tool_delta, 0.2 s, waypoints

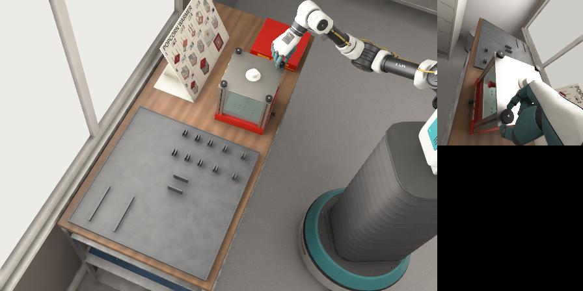R 356 1346 1194, 0 100 0, -76 0 -65, 18, tips 14 24 125, 16 69 126, 7 45 69, -10 41 62, -22 41 56. Base. Camera 1583, 7 86 51, 100 -8 0

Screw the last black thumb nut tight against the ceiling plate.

R500500500500500500494t485505500i514494500m500500500r500500500l500500500 B500500500
